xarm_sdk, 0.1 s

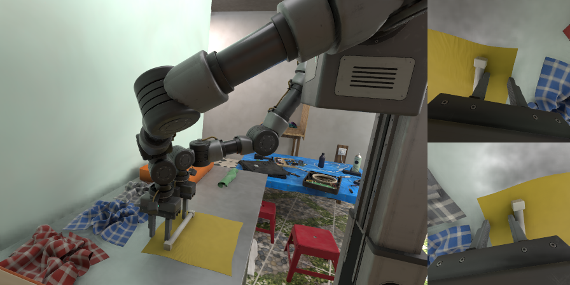R 498 -24 19, 0 0 -100, -100 -2 0, 40. L 494 111 20, 0 0 -100, 100 2 0, 39. Base. Camera 201 670 452, 25 -94 -21, -96 -27 8
right.set_servo_cartesian([497.6, -23.6, 18.7, 179.8, 0.0, -89.1])
right.set_gripper_position(311)
left.set_servo_cartesian([494.1, 111.3, 20.3, 179.9, 0.1, 91.0])
left.set_gripper_position(299)
base.move(0.0, 0.0, 0.0)

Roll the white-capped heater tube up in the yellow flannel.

right.set_servo_cartesian([497.9, -23.6, 15.1, 179.8, 0.1, -89.3])
left.set_servo_cartesian([494.3, 111.5, 15.6, 179.9, 0.0, 91.0])
